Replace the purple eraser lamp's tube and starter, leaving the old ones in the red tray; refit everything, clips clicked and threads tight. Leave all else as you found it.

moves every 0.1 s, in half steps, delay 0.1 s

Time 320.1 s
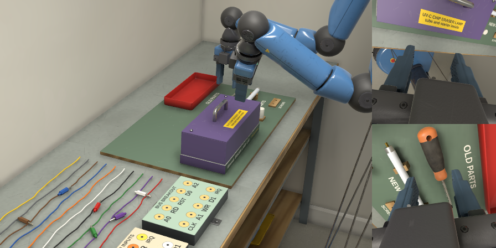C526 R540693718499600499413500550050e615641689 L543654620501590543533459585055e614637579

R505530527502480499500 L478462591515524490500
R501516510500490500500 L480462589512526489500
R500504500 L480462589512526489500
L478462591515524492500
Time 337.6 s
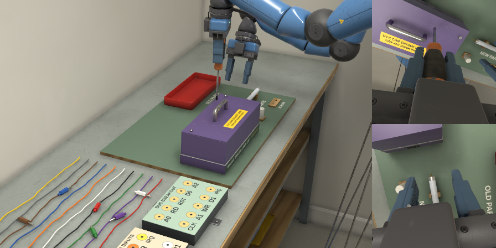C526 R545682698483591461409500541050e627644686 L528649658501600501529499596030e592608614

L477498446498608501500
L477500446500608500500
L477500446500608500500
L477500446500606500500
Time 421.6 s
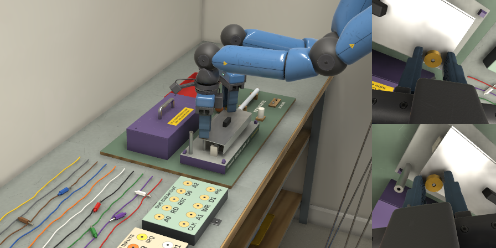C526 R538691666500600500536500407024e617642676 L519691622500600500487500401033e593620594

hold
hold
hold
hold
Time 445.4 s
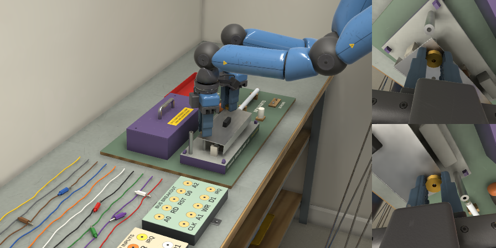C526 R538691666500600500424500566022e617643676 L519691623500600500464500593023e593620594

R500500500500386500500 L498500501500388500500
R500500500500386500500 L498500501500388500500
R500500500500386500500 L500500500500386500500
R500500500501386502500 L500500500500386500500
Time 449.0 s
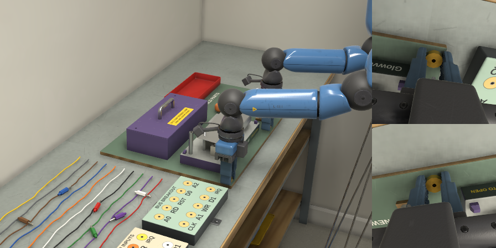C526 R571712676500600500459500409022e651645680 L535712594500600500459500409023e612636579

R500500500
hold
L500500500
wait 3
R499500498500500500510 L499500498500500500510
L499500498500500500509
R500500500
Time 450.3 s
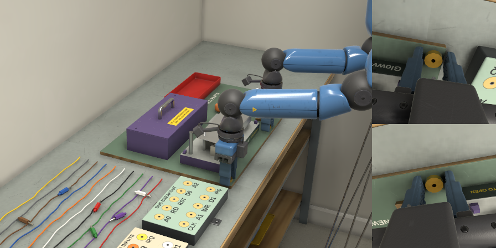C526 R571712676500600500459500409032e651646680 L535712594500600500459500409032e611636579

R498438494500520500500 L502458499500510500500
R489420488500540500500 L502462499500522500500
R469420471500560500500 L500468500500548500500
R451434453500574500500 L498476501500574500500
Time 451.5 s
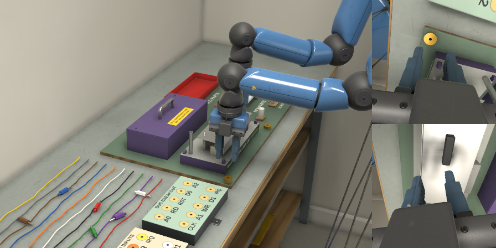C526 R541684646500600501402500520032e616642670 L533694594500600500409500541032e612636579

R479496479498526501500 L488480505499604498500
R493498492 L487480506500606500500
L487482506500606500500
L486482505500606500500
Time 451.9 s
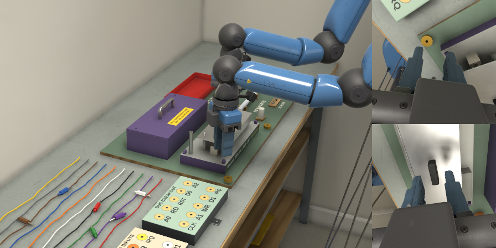C526 R535683641500600500409500541032e609639667 L530689595500600500467500594032e609634580

L484484506500606500500
L481484506500604500500
L482484507500604500500
L482482507500606500500
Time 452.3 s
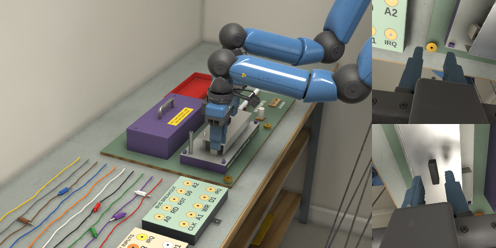C526 R535683641499600500409499541032e610639667 L526686597500600500545500589032e605632581

L482484507500606500500
L482484507500606500500
L482482507500606500500
L484484506500602500500
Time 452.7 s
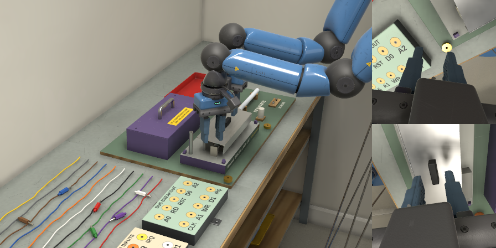C526 R535683641499600500409499541032e610639667 L522682598500600500596500528032e600629582

L486486505500586500500
L490490504500564500500
L494494502500536500500
L498498501500512500500
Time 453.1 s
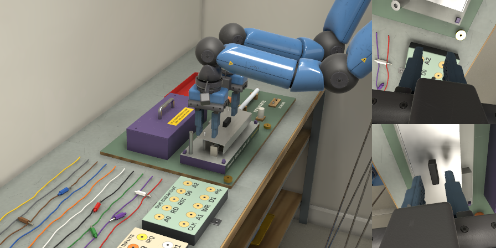C526 R535683641500600500409500541032e610639667 L519679599500600500593500464032e597627583

hold
hold
hold
R501512502500500500497
R503524500500500500497
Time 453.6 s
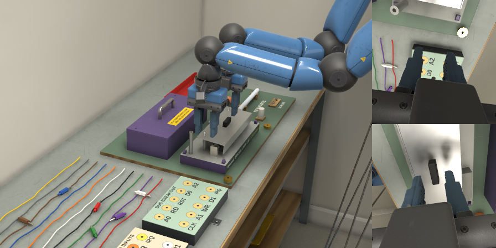C526 R535683641499600500409499541032e610639667 L519679600500600500591500459032e597626583

R503530500
R503528500
R501526502
R500520500
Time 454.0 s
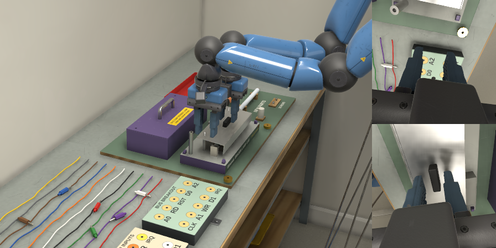C526 R536689641500600500409500541029e611640668 L519679600500600500591500459032e597626583

R500510500
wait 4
R500500500500500500471
hold
hold
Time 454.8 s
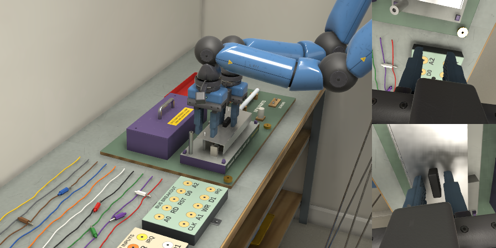C526 R536692641500600500409500541029e611640668 L519679600500600500591500459032e597626583

hold
hold
hold
hold
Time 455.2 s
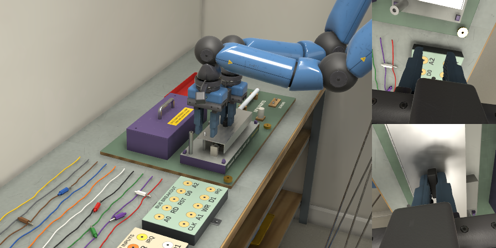C526 R536692641499600500409499541011e611640668 L519679600500600500591500459032e597626583

hold
R502496499
R502486499
R502472499
R503462500
R498454501
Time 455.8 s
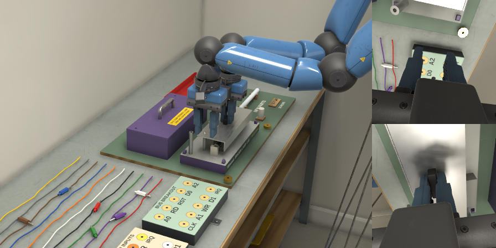C526 R536689641500600500409500541011e611640668 L519679600500600500591500459032e597626583

R490444504 L503498500
R471452512
R449478523
R434498531
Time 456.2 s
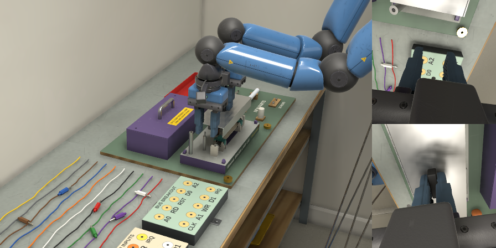C526 R533678642499600500409499541011e607638667 L519679600500600500591500459032e597626583

R428504533
R428506533
R430506532
R434514531
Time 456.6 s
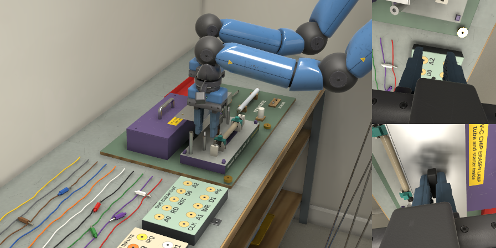C526 R517679649500600500409500541011e594632668 L519679600500600500591500459032e597626583

R440530529
R455544521
R477548510
R493542504
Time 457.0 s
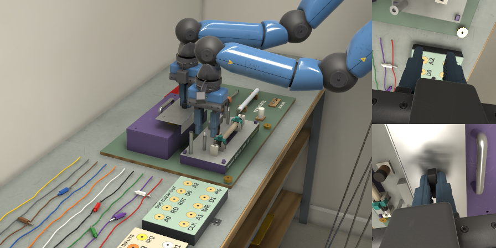C526 R504686655500600500409500541011e583624669 L519679600500600500591500459032e597626583

R498530501
R502516499
R502504499
hold
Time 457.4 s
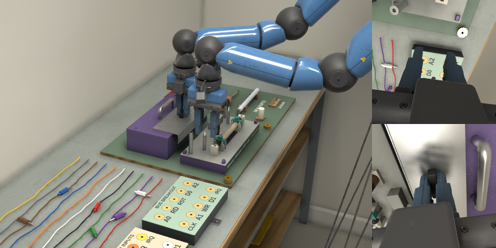C526 R503693656500600500409500541011e581622669 L519679600500600500591500459032e597626583

hold
R500500500500500500519 L500500500500502500494
hold
hold
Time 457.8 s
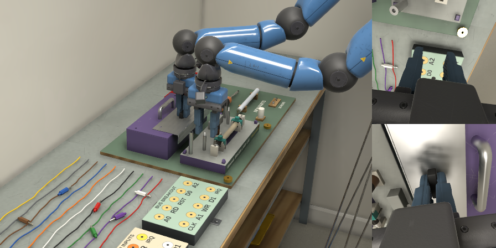C526 R503693656500600500409500541011e581622669 L519679600500600500591500459032e597626583

hold
hold
hold
R503488500
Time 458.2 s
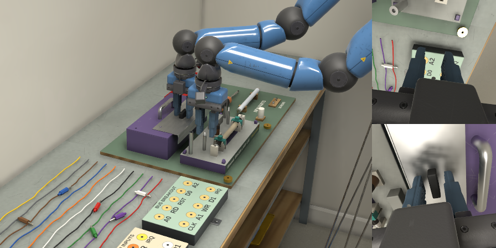C526 R503693656500600500409499541030e581622669 L519679600500600500591500459026e597626583

R503468500
R503456497497500500500
R510456494493500504500
R531470486487500506500
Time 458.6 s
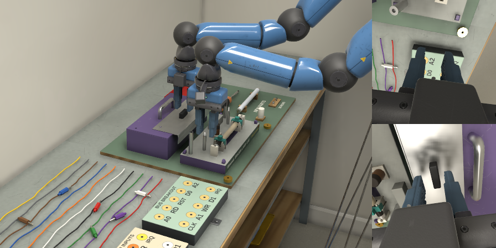C526 R504686655499600498409500541030e582623669 L519679600500600500591500459026e597626583

R557494474482500507500
R579512466478500508500 L505500509
R592518459474500510500 L513506524
R596518458472500511500 L521514543
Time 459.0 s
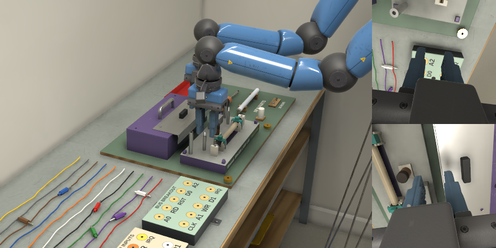C526 R517685649492598484409500541030e597634672 L519680601500600500591500459026e597626584

R596518458472500511500 L528520563
R592516459472500511500 L533524575
R586516462475500511500 L535526576
R569518469478500508500 L531522566
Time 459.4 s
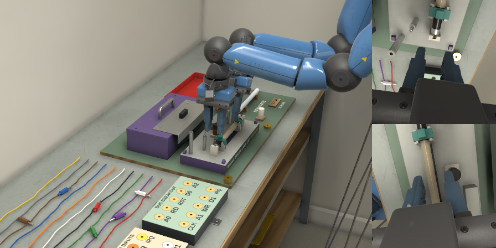C526 R538689640484592464409500541030e622644676 L526684615500600500591500459026e601628589

R541524480482500507500 L522516547
R518522490488500505500 L511510528
hold
L498500501501500502500
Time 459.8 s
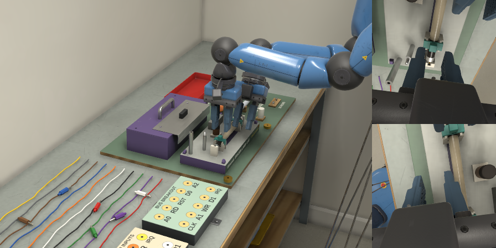C526 R546693636479587454409500541030e636646678 L530688624500600500591500459026e603629593

hold
hold
R501498502500500500470 L503514500
R500502500 L501532502
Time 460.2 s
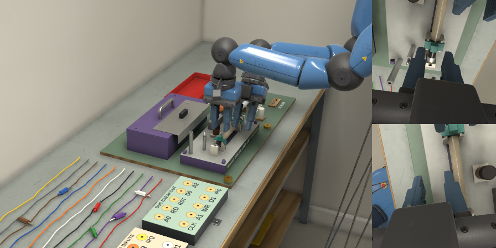C526 R546693636480587454409500541030e636646678 L530688624500600500591500459026e604629593

R497516500 L500534500
R494532502 L499526498
R494538502 L499514498
R496536501 L500504500
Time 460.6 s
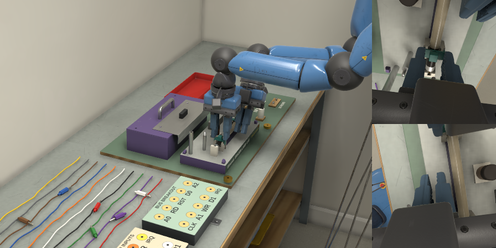C526 R545698637480587454409500541003e636646678 L530695624500600500591500459026e603629593

R498526501
R501516502
R500508500
hold
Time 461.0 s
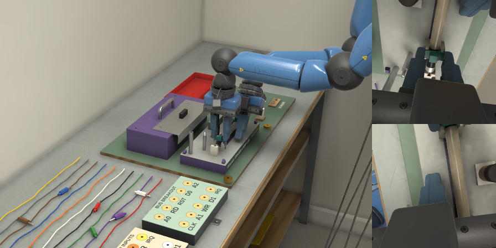C526 R545703637479586454409500541000e635646678 L530695624500600500591500459026e603629593

hold
hold
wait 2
L497500503
hold
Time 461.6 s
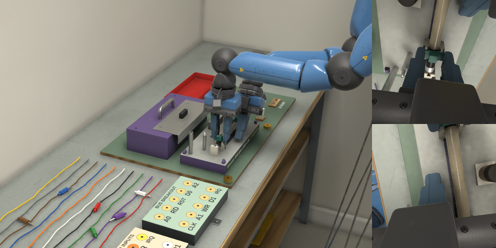C526 R545703637479586454409500541000e635646678 L530695624500600500591500459026e603629593

hold
L497502500
hold
L497500500500498500474
hold
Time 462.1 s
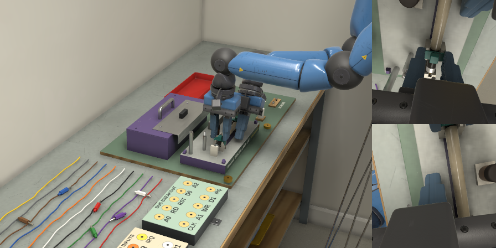C526 R545703637479586454409500541000e635646678 L530695625499600500591500459026e603629593

hold
hold
hold
hold
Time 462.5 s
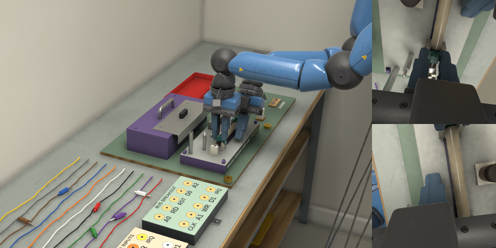C526 R545703637479586454409500541000e635646678 L530695624500600500591500459012e603629593

hold
L497492500
L498484501
L498476501
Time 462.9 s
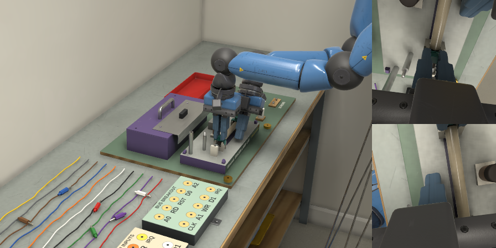C526 R545703637479586454409500541000e635646678 L530695624500600500591500459010e603629593

L498464501
L497458500
R501506502 L497458497
R501492502 L494468481
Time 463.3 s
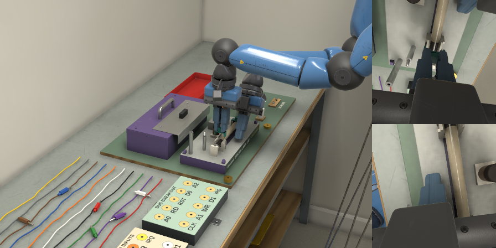C526 R544703637479586454409500541000e635646678 L530687624499600500591501459010e603629593

R501476502503498497500 L491484465
R500460506510500496500 L488508447
R502454514519500491500 L487528434
R501458534531500486500 L486540430500502500500
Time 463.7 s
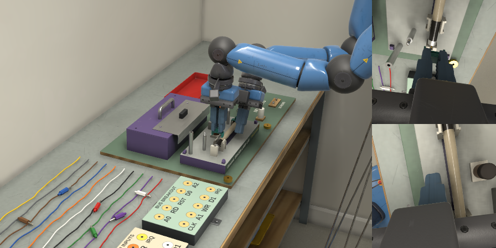C526 R545697638482589459409500541000e635646678 L527686615500600500591500459010e603630590

R498466555540500481500 L486546432
R497470564541500480500 L487554442
R497472564540500481500 L489562457
R499478551532500485500 L493558477
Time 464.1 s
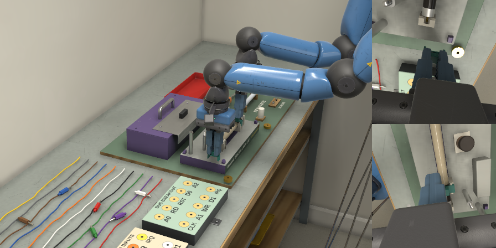C526 R544689650494599486409500541000e626645676 L524697601500600500591500459010e602630584

R499484535523500490500 L499548490
R500492518 L503534497
R502498506504500499500 L501520502
L501510502
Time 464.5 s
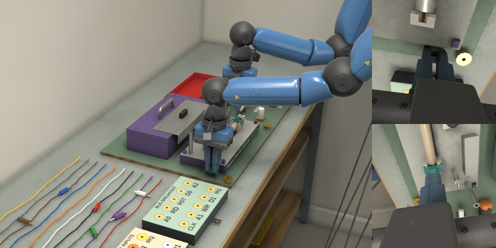C526 R544686656500600500409500541000e621643674 L524707599500600500591500459010e600629583

hold
L500500500
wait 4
R498500501 L502500499
hold
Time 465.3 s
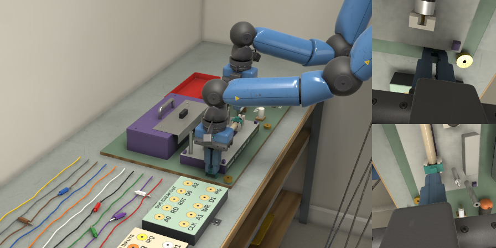C526 R544686656500600500409500541000e621643674 L524708599500600500591500459010e600629583

hold
hold
R500500500500498500526 L501500502500500500511
hold
hold
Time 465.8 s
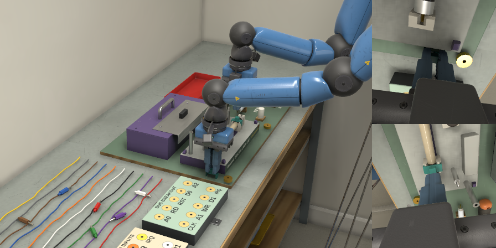C526 R544686656500600500409500541000e620643674 L524708599500600500591500459010e600629583

hold
L500500500
hold
R502506499 L500488500
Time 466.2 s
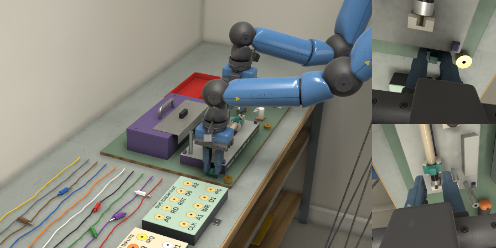C526 R544686656500600500409500540026e620643674 L524708599500600500591500459021e600629583

R503518500 L500466500
R503526500 L508452512506500498500
R503530500 L520446533515500492500
R503528500 L536450556522500489500
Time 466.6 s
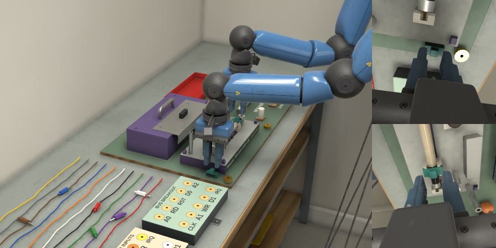C526 R544690656500600500409500540026e621643674 L525701600500600502591501459021e602630583

R502522499 L546458577528500486500
R502514499 L555474590531500486500
R501506502 L557492596531498486500
L557506593529498485500
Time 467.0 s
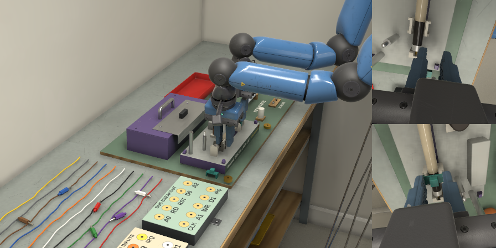C526 R544695656500600500409500540026e622644674 L534693616509597521591501459021e606633584

L552514584528500486500
L541524565525500489500
L523534538521500490500
L509530516513500494500
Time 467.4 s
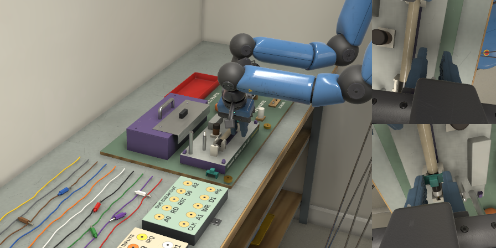C526 R545695656500600500409500540026e622644675 L546695634518590540591500459021e610635586

hold
hold
hold
hold
